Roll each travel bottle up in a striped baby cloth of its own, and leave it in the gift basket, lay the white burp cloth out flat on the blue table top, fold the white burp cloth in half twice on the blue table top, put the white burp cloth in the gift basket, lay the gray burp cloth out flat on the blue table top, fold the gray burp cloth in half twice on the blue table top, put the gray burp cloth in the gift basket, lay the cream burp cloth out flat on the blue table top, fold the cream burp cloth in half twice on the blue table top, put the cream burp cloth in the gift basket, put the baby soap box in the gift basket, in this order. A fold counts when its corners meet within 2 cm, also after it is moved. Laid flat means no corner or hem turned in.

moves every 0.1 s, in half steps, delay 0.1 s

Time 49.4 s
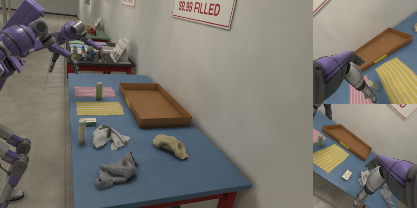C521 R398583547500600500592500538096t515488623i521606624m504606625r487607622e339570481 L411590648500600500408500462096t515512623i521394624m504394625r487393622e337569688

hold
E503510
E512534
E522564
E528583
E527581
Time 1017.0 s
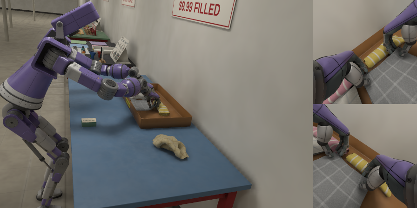C521 R514658652508598519585483550018t515530624i521563626m504563625r487563622e450609566 L506657684517598489402517494017t515469624i521437625m504437625r487437622e399619698

R509484503503500491500e502496494 L509484503504500489500
R510482502501502492500i500501500m500501500r500501500e504492495 L509482503503500491500t500501500i500499500m500499500r500499500
R508478503e506488500 L509478503501500496500
R508474503498500499500t500499500i500502500m500502500r500502500 L509474503501500503500t500502500i500499500m500498500r500498500
R508472503495500502500m500501500 L508472501502498505500m500499500
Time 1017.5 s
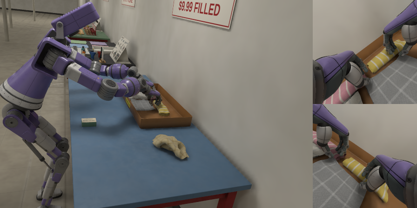C521 R517653652515597521584477549019t515530624i521564626m504564625r487564622e451607565 L508652685524597491403523494019t515470624i521436625m504436625r487436622e400617699

R507474505 L506474500502498505500
R503484503 L504482500501500503500
R502494501499500502500
hold
R500500500
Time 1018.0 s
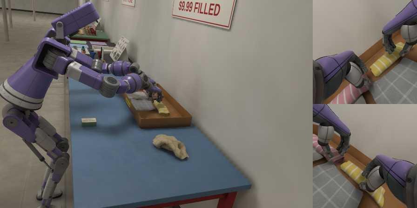C521 R518649653513597518584479549021t515529624i521565626m504565625r487566622e452605567 L509648685521597493402521494021t515471624i521436625m504435625r487435622e402615698

hold
L496500500502504501500
R497500501503498499500 L492500504501508503500i500499500m500499500
R496500505504496500500 L485498505500514504500
R493500508504494500500 L480496508502518507500t500501500r500499500
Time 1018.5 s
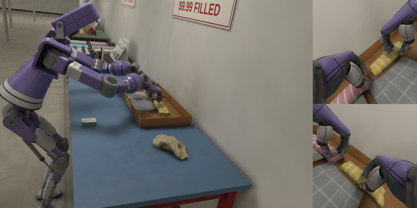C521 R517649653513597520584478550021t515529624i521565626m504565625r487566622e452605566 L508648685519598492402519500021t515471624i521435625m504435625r487435622e401615700

R492498510504494500500 L476496508502524507500
R490498511506494500500 L473496509502528507500i500499500m500499500
R489498513509492499500 L473498509504528508500t500501500
R488500515509492499500t500499500 L473498509503528510500r500499500
R488500515506492500500 L472498507503528510500
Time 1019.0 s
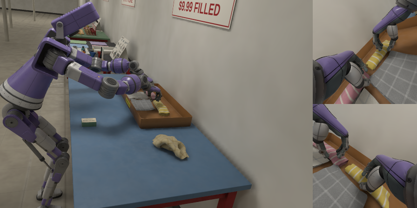C521 R515648657513596526580474554021t515529624i521565626m504565625r487566622e451606565 L501647687510599491404512523023t515472624i521434625m504434625r487434622e400612704

R488500515506492500500 L472498507504528508500t500501500i500499500m500499500
R487500517506492500500 L472500507505528508500
R487502517507492498500 L473500505505528508500t500501500i500499500r500499500
R487500519509492499500 L471500502505528508500
R485500518508492501500m500501500 L474500501506528507500t500501500i500499500m500499500
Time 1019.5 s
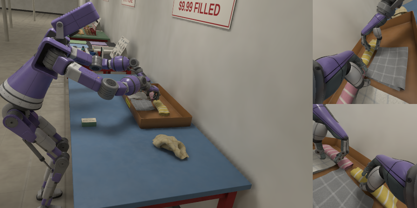C521 R511648661511594533576471558021t515528624i521565626m504565625r487566622e451608566 L493647689501600494412504547025t515473624i521433625m504433625r487432622e399610706

R484500520506490500500 L474498501506528507500
R486502520506490500500 L474500501506526507500r500499500
R486504520508492501500 L472504500508528507500e502486507
R485504522508492501500 L475506499508528507500t501501500i500499500
R485506522506492500500 L475506499509528505500
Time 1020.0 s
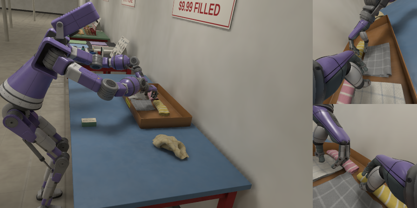C521 R507648668507591541571467562022t515528624i521565626m504566625r487566622e450609567 L485647689495600502429495570028t515474624i521432625m504432625r487431622e400607708

R485506524506492500500 L475508497507528505500m500499500
R485508524506492500500 L475510497507528505500t500501500
R485508524506492500500i500501500 L477512498509526505500r500499500
R484510526506492500500e500500513 L478514496509526505500
R483510528506492500500 L478514496509528505500t500501500i500499500
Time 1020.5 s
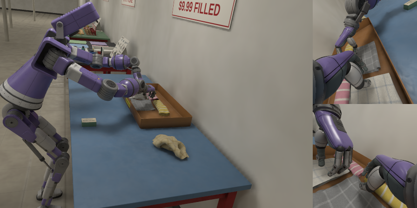C521 R503651675504589546566463566022t515528624i521566626m504566625r487566622e450610570 L479650689493599511449486585029t515475624i521431625m504431625r487430622e400606707

R484510526506492500500 L478516496509528505500
R484510526506492500500 L478516496509526503500
R484510526506492500500 L481516495508524503500
R488510521504494500500 L482514496508522503500m500499500
R492508516504494500500 L486512497506516502500
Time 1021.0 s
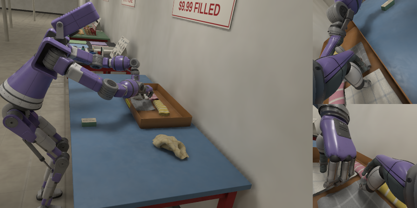C521 R499653681501586550562460568022t515528624i521566626m504566625r487566622e449611575 L474654688493598520467479592030t515476624i521430625m504431625r487430622e400607707

R493506512 L492508497504512501500
L496504499
hold
hold
L502502501
L506502502498500499500
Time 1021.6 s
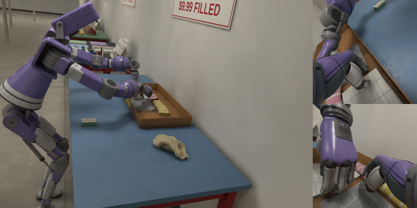C521 R498654682500586551561459568022t515528624i521566626m504566625r487566622e449611576 L473655688494597522473477593031t515476624i521430625m504430625r487430622e400607706

L510504502
L512506502496500499500
L513510500496500499500
L513512500
L511514500498500499500
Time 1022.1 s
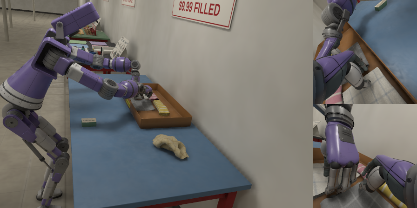C521 R498654682500586551561459568022t515528624i521566626m504566625r487566622e449611576 L476657688494598519472480594031t515476624i521430625m504430625r487430622e403607704

L507512498
L504510500
L502508501
hold
hold
